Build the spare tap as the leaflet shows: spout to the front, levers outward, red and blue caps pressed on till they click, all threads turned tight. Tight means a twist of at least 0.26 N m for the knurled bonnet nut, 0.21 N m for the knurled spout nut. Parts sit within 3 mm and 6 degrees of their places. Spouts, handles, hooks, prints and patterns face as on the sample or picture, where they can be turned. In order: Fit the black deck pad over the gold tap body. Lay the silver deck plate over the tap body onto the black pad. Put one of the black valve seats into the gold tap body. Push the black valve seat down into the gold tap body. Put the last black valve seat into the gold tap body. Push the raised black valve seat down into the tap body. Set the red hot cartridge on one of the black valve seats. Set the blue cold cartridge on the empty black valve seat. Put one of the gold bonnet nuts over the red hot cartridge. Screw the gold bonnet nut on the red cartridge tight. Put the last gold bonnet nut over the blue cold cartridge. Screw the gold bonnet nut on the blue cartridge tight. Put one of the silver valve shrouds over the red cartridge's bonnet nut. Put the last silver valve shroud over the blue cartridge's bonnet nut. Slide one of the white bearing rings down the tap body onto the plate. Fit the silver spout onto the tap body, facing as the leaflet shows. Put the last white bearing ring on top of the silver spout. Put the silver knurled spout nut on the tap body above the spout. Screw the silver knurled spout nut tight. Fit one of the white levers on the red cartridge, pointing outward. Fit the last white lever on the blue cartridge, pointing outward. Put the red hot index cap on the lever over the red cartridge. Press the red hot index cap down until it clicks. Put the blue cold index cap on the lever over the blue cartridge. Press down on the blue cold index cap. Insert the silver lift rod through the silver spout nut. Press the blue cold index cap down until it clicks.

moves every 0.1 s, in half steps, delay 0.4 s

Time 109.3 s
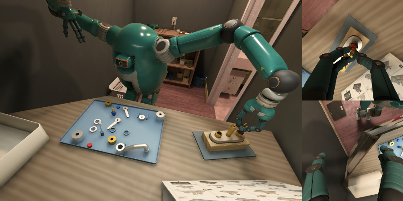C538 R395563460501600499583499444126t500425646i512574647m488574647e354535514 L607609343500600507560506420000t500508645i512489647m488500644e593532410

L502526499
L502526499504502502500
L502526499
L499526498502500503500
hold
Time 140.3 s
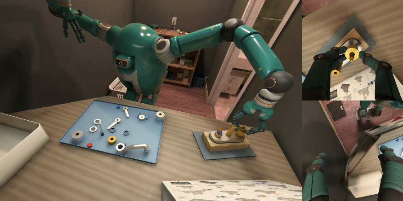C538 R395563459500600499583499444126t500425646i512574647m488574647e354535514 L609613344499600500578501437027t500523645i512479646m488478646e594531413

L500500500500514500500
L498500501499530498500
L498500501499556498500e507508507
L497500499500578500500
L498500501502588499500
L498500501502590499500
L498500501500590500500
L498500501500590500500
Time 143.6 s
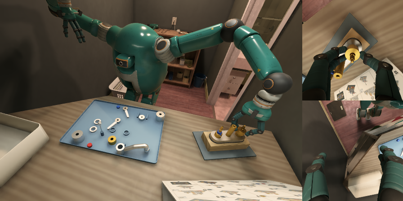C538 R395563459500600499583499444126t500425646i512574647m488574647e354535514 L609614344500600500564500423027t500524645i512479647m488480646e594531413

L498500501500612500500
L498502501500610500500
L498502501502602499500
L498500501502566499500
L500500500500524500500
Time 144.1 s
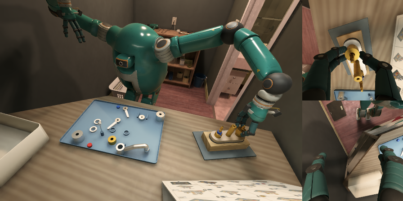C538 R395562459500600499583499444126t500425646i512574647m488574647e354535514 L609614344500600500469500405027t500523645i512479647m488479646e596534415

hold
hold
L500500500500496500500t500493498i500506498m500505499
L500500500500486500500t500498499i500502499m500502499
L500500500500448500500t500501500i500499500m500499500e500502500
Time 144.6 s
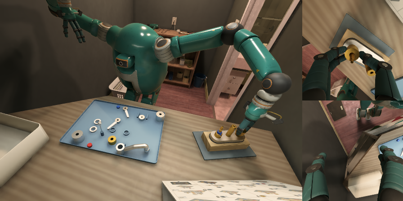C538 R395563459500600499583499444126t500425646i512574647m488574647e354535514 L609614344500600500420500440027t500523645i512478647m488479646e597535415

L500500500500410500500t500502500i500498500m500498500
L500500500498392501500t500503500i500497500m500497500
L502500499498390501500i500497500m500497500
L502500499500390500500t500502500e496494498
L502500499500388500500t500501500
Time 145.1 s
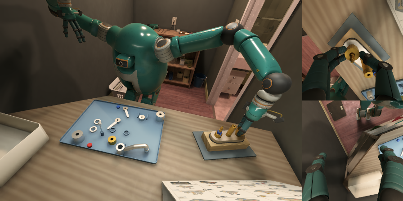C538 R395563459500600499583499444126t500425646i512574647m488574647e354535514 L609614344500600500440500420029t500524645i512477647m488478646e597535415

L500500500498388501500m500499500
L501500502500396500500t500496500i500505500m500504500
L501500502500426500500t500495500i500506500m500505500
L500500500500460500500t500495500m500505500
L500500500500480500500t500501500i500506500m500502500e502504503
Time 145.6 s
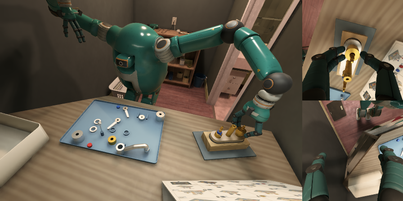C538 R395562460500600499583499444126t500425646i512574647m488574647e354535514 L609614344500600500538500408036t500527646i512474647m488475647e596533414

Lt500496499i500503499m500502499
L500500500500512500500t500492497i500505498m500505498
L499500498500536500500t500490497i500505498m500506498
L499500498500568500500t500492498m500504499
L499500498500596500500t500492498m500505499
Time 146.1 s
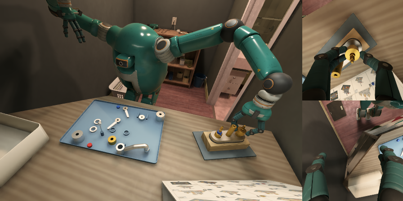C538 R395563459501600499583499444126t500425646i512574647m488574647e354535514 L609614344500600500577500437030t500525646i512479647m488478647e594531413

L497500499502608499500i500506498
L497500499502612499500e509512506
L498500501500612500500
L498500501500610500500t500491497i500507498m500506498
L498500501502610499500i500508498m500507498
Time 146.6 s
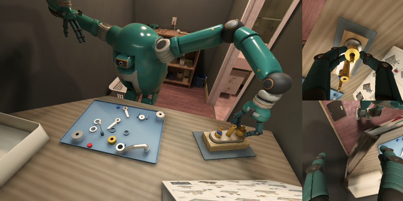C538 R395562460500600499583499444126t500425646i512574647m488574647e354535514 L609614344500600500531500405028t500523645i512479647m488478646e595532414

L498500501502604499500t500493498i500506499m500505499
L498500501500562500500t500498500i500502500m500502500
L498500501500508500500t500501500i500499500m500499500
L498500501500452500500t500502500i500498500m500498500e500502500
L500500500498410501500t500503500i500497500m500497500
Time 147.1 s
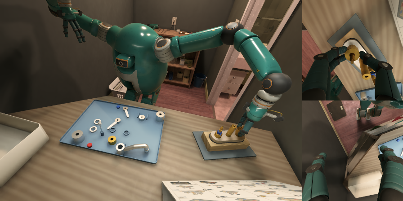C538 R395563459500600499583499444126t500425646i512574647m488574647e354535514 L609614344500600500434500425027t500523645i512479647m488479646e597534415

L502500499498392501500t500503500
L502500499500390500500t500501500i500499499
L502500499500390500500i500499500m500499500e498496497
L502500499498388501500i500499500
L500500500498388501500i500499500
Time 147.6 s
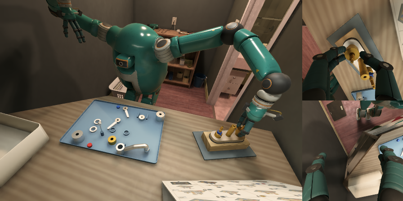C538 R395563459500600499583499444126t500425646i512574647m488574647e354535514 L609614344500600500457500410033t500526646i512476647m488476647e597534415

L501500502500396500500t500495500i500505500m500505500
L500500500500426500500i500506500
L500500500500458500500t500498500i500506500m500506500
L500500500500480500500t500501500i500501500m500506500
Lt500496499i500503499m500502499
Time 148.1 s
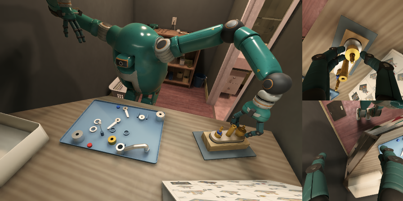C538 R395563460500600499583499444126t500425646i512574647m488574647e354535514 L609614344500600500556500417035t500526646i512474647m488475647e595532414

L500500500500514500500t500491497i500505498m500504498
L500500500500536500500t500490497i500506498m500504498
L500500500500568500500m500505498e507510507
L500500500500596500500
L498500501500608500500t500492498i500506498
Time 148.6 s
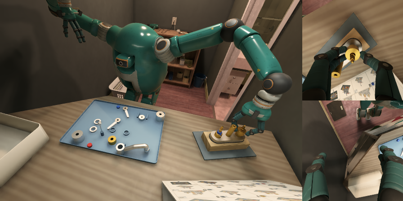C538 R395563460500600499583499444126t500425646i512574647m488574647e354535514 L609614344500600500577500436029t500525646i512479647m488479647e594531413

L498500501502610499500
L498500501502610499500
L497500499502612499500e509512506
L498500501500612500500
L498500501500604500500t500491497i500507498m500506498
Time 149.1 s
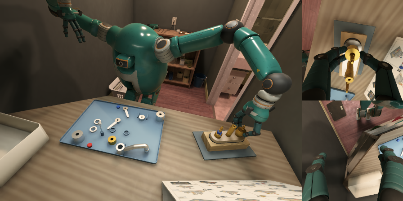C538 R395562460500600499583499444126t500425646i512574647m488574647e354535514 L609614344500600500510500401027t500524646i512479647m488479646e596533414

L498500501502564499500t500491497i500508498m500507498
L498500501500524500500
L500500500500504500500t500491497i500509497
Lt500490497m500508498
Lt500493498i500507498m500506498
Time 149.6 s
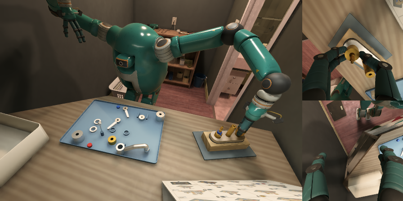C538 R395563460500600499583499444126t500425646i512574647m488574647e354535514 L609614344500600500423500436027t500523645i512478647m488479646e597535415

L498500501500496500500t500497500i500502500m500502500
L498500501500486500500t500501500i500499500m500499500
L500500500500448500500t500502500i500498500m500498500
L500500500498410501500t500503500i500497500m500497500e498498497
L502500499498392501500i500497500
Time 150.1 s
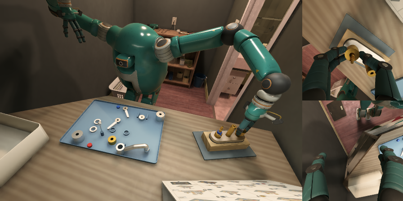C538 R395563459500600499583499444126t500425646i512574647m488574647e354535514 L609615344500600500421500439027t500523645i512478647m488479646e597535415

L502500499498390501500
L502500499500388500500m500498500
L500500500500388500500e495494496
L500500500498390501500
L502498499498396501500t500495500i500505500m500505500
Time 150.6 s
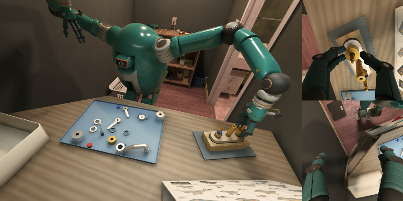C538 R395563460500600499583499444126t500425646i512574647m488574647e354535514 L609615344500600500476500403034t500526646i512475647m488476647e596534415

L501498502500426500500i500506500
L500500500500458500500t500494500i500506500m500506500
L500500500500480500500t500500499i500506500m500506500
Lt500497499i500502499m500502499
L500502500500514500500t500493498i500505498m500504498
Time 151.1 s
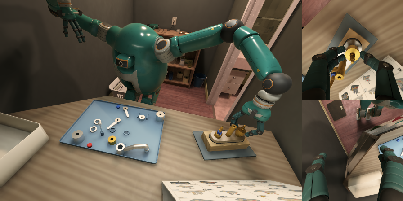C538 R395563460500600499583499444126t500425646i512574647m488574647e354535514 L609614344500600500568500427031t500525646i512476647m488476647e595532414

L500502500500536500500t500488497i500507498m500506498
L500500500500568500500t500487496i500509497m500507498e509510506
L500500500502596499500t500488496
L498500501502608499500
L498500501502610499500
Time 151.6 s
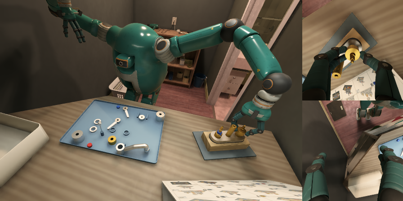C538 R395563460501600499583499444126t500425646i512574647m488574647e354535514 L609614344500600500572500431028t500524646i512479647m488479647e594531413

L498500501500610500500e509510506
L498500501500610500500
L498500501502612499500
L498502501502604499500t500492497i500507498m500506498
L498500501500562500500t500497499i500502499m500502499
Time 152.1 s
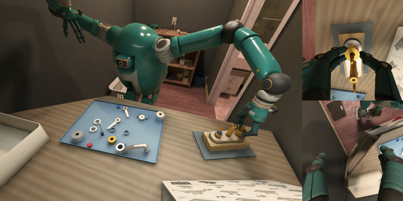C538 R395563459501600499583499444126t500425646i512574647m488574647e354535514 L609614344500600500489500401027t500523646i512479647m488480647e596533414

L500500500500508500500t500501500i500499500m500499500
L500500500500452500500t500502500i500498500m500498500e499502498
L500500500498410501500t500503500i500497500m500497500
L500500500498392501500t500503500i500497500m500497500
L502500499500390500500t500503500
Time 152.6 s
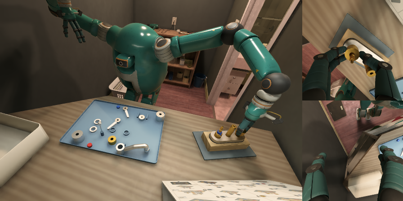C538 R395563459500600499583499444126t500425646i512574647m488574647e354535514 L609614344500600500422500437028t500523645i512478647m488479647e597535415

L502500499500390500500t500501500m500498500e497496495
L502500499498388501500
L502500499498388501500
L501500502500396500500t500495500i500505500m500505500
L500500500500426500500i500506500
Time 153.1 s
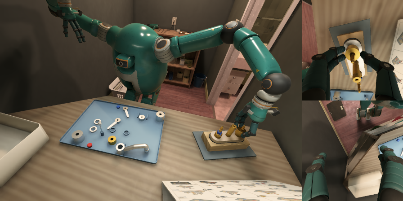C538 R395562460500600499583499444126t500425646i512574647m488574647e354535514 L609615344500600501497501400036t500527646i512474647m488475647e596533414

L500500500500458500500t500495500i500506500m500505500
L500500500500480500500t500501500i500506500m500505500
Li500501500m500502500
L500500500500514500500t500494498i500504498m500503499e506506506
L500500500500536500500t500489497i500506497m500504498
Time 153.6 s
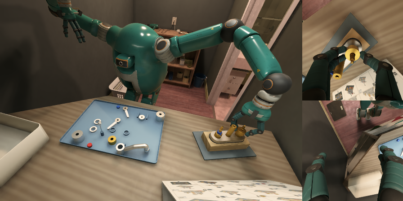C538 R395563459500600499583499444126t500425646i512574647m488574647e354535514 L609615344500600500574500432030t500525646i512478647m488478647e594531413

L500500500500568500500t500487496i500508497m500507497
L500500500500596500500
L498500501502608499500i500509498
L498500501502610499500e508512505
L498500501500610500500
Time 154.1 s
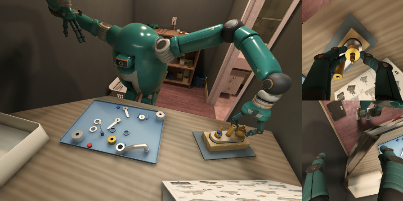C538 R395562459500600499583499444126t500425646i512574647m488574647e354535514 L609615344500600500564500423027t500524646i512479647m488480647e595532414

L498500501500610500500
L498500501502612499500
L497500499502604499500
L497500499500564500500
L498500501500524500500
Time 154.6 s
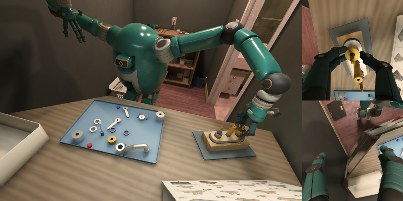C538 R395563459500600499583499444126t500425646i512574647m488574647e354535514 L609615344500600500469500405027t500523645i512479647m488480646e596534415

hold
hold
L497500499500496500500t500493498i500507498m500506499e504506502
L500500500500484500500t500498499i500503499m500502499
L500500500499448503500t500501500i500499500m500499500
